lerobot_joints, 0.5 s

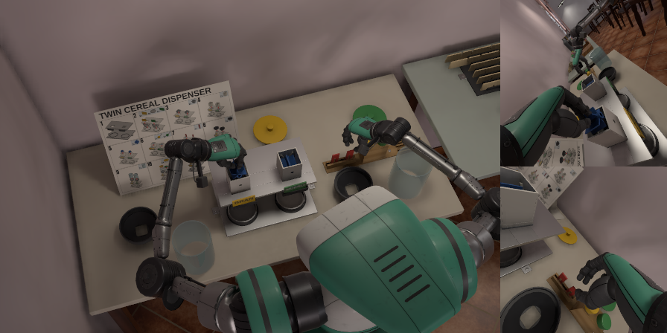R joints 40 56 -42 101 58 -55 12, 542 -238 914, 3 6 -100, 93 38 5, 15, tips 15 32 124, 24 61 125, 7 62 125, -10 40 66, -21 39 59. L joints 53 43 -38 88 98 -77 -57, 523 140 1013, 10 -21 -97, -8 97 -22, 0, tips 16 -40 124, 25 -52 126, 6 -53 125, -10 -43 56, -22 -42 51. Torso joints 302. Base. Camera -319 304 2464, 49 -12 -86, -27 -96 -2
{"right_j1.pos": 39.8, "right_j2.pos": 56.2, "right_j3.pos": -41.8, "right_j4.pos": 101.2, "right_j5.pos": 58.2, "right_j6.pos": -54.7, "right_j7.pos": 12.0, "right_grip.pos": 15, "right_thumb_x.pos": 15.1, "right_thumb_y.pos": 31.7, "right_thumb_z.pos": 124.2, "right_index_x.pos": 23.9, "right_index_y.pos": 61.3, "right_index_z.pos": 125.1, "right_middle_x.pos": 6.7, "right_middle_y.pos": 61.8, "right_middle_z.pos": 124.8, "right_ring_x.pos": -9.6, "right_ring_y.pos": 39.9, "right_ring_z.pos": 66.3, "right_little_x.pos": -21.3, "right_little_y.pos": 39.4, "right_little_z.pos": 59.5, "left_j1.pos": 53.3, "left_j2.pos": 42.7, "left_j3.pos": -38.0, "left_j4.pos": 88.3, "left_j5.pos": 98.1, "left_j6.pos": -76.6, "left_j7.pos": -57.4, "left_grip.pos": 0, "left_thumb_x.pos": 15.7, "left_thumb_y.pos": -40.5, "left_thumb_z.pos": 123.9, "left_index_x.pos": 24.7, "left_index_y.pos": -52.3, "left_index_z.pos": 125.6, "left_middle_x.pos": 6.1, "left_middle_y.pos": -53.5, "left_middle_z.pos": 124.7, "left_ring_x.pos": -9.9, "left_ring_y.pos": -43.1, "left_ring_z.pos": 55.8, "left_little_x.pos": -21.9, "left_little_y.pos": -42.2, "left_little_z.pos": 50.7, "t1.pos": 302.1, "forward.pos": 0.0, "left.pos": 0.0, "turn_left.pos": 0.0}

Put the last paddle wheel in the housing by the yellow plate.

{"right_j1.pos": 39.9, "right_j2.pos": 56.3, "right_j3.pos": -41.8, "right_j4.pos": 101.4, "right_j5.pos": 58.3, "right_j6.pos": -54.9, "right_j7.pos": 12.1, "right_grip.pos": 15, "right_thumb_x.pos": 15.3, "right_thumb_y.pos": 31.8, "right_thumb_z.pos": 124.2, "right_index_x.pos": 23.9, "right_index_y.pos": 60.6, "right_index_z.pos": 125.3, "right_middle_x.pos": 6.7, "right_middle_y.pos": 61.9, "right_middle_z.pos": 124.8, "right_ring_x.pos": -9.6, "right_ring_y.pos": 39.9, "right_ring_z.pos": 66.4, "right_little_x.pos": -21.0, "right_little_y.pos": 39.3, "right_little_z.pos": 59.0, "left_j1.pos": 49.4, "left_j2.pos": 46.4, "left_j3.pos": -37.6, "left_j4.pos": 94.5, "left_j5.pos": 97.3, "left_j6.pos": -70.0, "left_j7.pos": -60.8, "left_grip.pos": 0, "left_thumb_x.pos": 19.5, "left_thumb_y.pos": -62.3, "left_thumb_z.pos": 114.5, "left_index_x.pos": 20.7, "left_index_y.pos": -41.9, "left_index_z.pos": 121.4, "left_middle_x.pos": 5.3, "left_middle_y.pos": -43.5, "left_middle_z.pos": 119.1, "left_ring_x.pos": -10.1, "left_ring_y.pos": -43.3, "left_ring_z.pos": 55.7, "left_little_x.pos": -21.6, "left_little_y.pos": -42.2, "left_little_z.pos": 50.6, "t1.pos": 300.9, "forward.pos": 0.0, "left.pos": 0.0, "turn_left.pos": 0.0}
